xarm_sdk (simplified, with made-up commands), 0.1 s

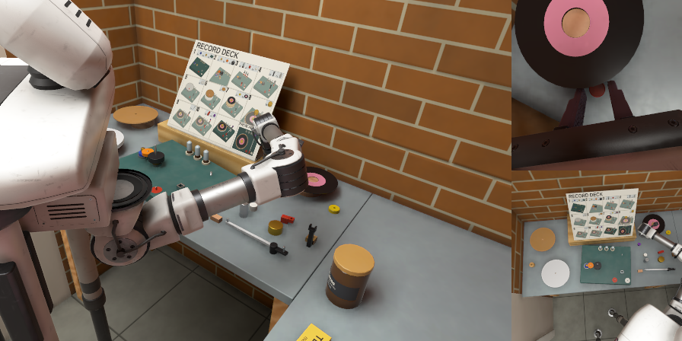R 722 399 36, 40 -6 -92, -15 -99 0, 34. Base. Camera 340 -595 719, 23 82 -52, 97 -22 8
arm.set_servo_cartesian([722.3, 399.0, 35.6, -180.0, -23.8, -8.8])
arm.set_gripper_position(261)
base.move(0.0, 0.0, 0.0)

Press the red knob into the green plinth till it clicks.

arm.set_servo_cartesian([728.5, 397.6, 20.6, -179.9, -23.8, -8.8])
